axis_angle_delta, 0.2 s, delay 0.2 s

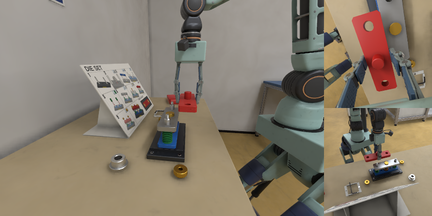R 437 -35 149, 1 1 -100, 97 -23 1, 55. Base. Camera 565 467 272, -7 -95 -30, -100 7 -1

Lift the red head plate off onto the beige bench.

position: -6.3 -5.9 -4.5; rotation: -0.78 0.62 0.00 0.7; gripper: 4.6
base: 0.0 0.0 0.0
